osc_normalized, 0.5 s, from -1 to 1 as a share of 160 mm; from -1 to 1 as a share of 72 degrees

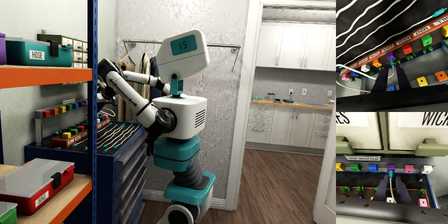R 713 -92 196, 66 22 -72, 22 -97 -10, 25. L 589 38 131, 66 -2 -75, 9 99 6, 25. Base. Camera -364 1088 427, 39 -90 -18, -91 -41 6

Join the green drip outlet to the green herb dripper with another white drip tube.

[-0.388, -0.272, 0.150, 0.040, 0.093, -0.317, 0.61, -0.252, 0.119, 0.284, 0.197, 0.234, -0.273, 0.61, 0.000, 0.000, 0.000]
